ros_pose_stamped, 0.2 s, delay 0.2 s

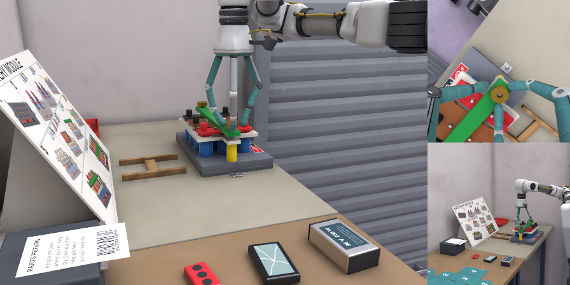R 419 -315 112, 0 0 -100, 99 15 0, 36, tips 0 -24 200, 21 12 199, -21 12 200. Base. Camera 709 389 320, -31 -90 -31, -94 33 -1
pose: {position: {x: 0.4188, y: -0.3150, z: 0.1122}, orientation: {x: 0.652, y: 0.758, z: -0.001, w: 0.000}}
gripper: {position: 0.0356}
thumb: {thumb_x: 0.0000, thumb_y: -0.0242, thumb_z: 0.1998}
index: {index_x: 0.0210, index_y: 0.0119, index_z: 0.1994}
middle: {middle_x: -0.0209, middle_y: 0.0121, middle_z: 0.1999}
base: {forward: 0.0000, left: 0.0000, turn_left: 0.000}

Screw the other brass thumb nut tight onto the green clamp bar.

pose: {position: {x: 0.4195, y: -0.3155, z: 0.1121}, orientation: {x: 0.183, y: 0.983, z: 0.000, w: -0.001}}
gripper: {position: 0.0353}
thumb: {thumb_x: 0.0000, thumb_y: -0.0238, thumb_z: 0.1995}
index: {index_x: 0.0206, index_y: 0.0120, index_z: 0.1993}
middle: {middle_x: -0.0210, middle_y: 0.0122, middle_z: 0.1998}
base: {forward: 0.0000, left: -0.0001, turn_left: 0.000}
